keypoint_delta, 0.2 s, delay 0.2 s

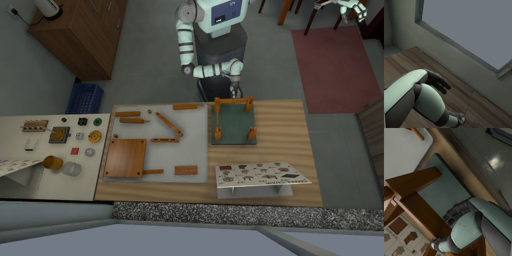R 128 1084 613, -2 2 -100, -1 100 2, 37, tips 13 11 105, 18 60 106, 4 61 105. L 654 731 791, 46 74 -49, -36 66 66, 51, tips 12 -7 104, 18 -71 105, 3 -71 105. Base. Camera 2007, -11 92 37, 99 12 0

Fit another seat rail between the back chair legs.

R500500500500485500500515500t500496500i500511500m499510500 L500500500i500501500m500500500 B500500500
